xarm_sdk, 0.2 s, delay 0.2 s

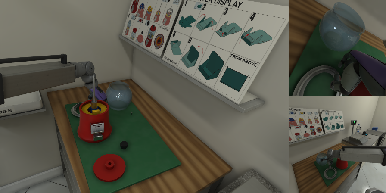R 819 32 47, -19 26 -95, 56 -76 -32, 7, tips 17 29 103, 18 66 105, 6 36 87, -9 31 78, -19 32 70. Base. Camera 203 -587 646, 76 40 -51, 53 -84 12
arm.set_servo_cartesian([819.3, 32.4, 46.7, -161.3, 0.0, 36.3])
arm.set_gripper_position(67)
arm.move_thumb(17.3, 28.7, 103.5)
arm.move_index(18.0, 65.9, 104.9)
arm.move_middle(6.0, 36.3, 86.6)
arm.move_ring(-9.0, 31.4, 78.0)
arm.move_little(-18.6, 32.0, 70.3)
base.move(0.0, 0.0, 0.0)

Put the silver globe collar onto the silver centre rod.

arm.set_servo_cartesian([819.5, 33.1, 14.5, -160.8, 0.0, 36.3])
arm.set_gripper_position(73)
arm.move_thumb(17.4, 28.6, 103.5)
arm.move_index(17.8, 66.3, 105.0)
arm.move_middle(5.8, 36.3, 86.6)
arm.move_ring(-9.1, 31.3, 77.4)
arm.move_little(-18.2, 32.3, 71.0)
base.move(-0.1, -0.1, 0.0)
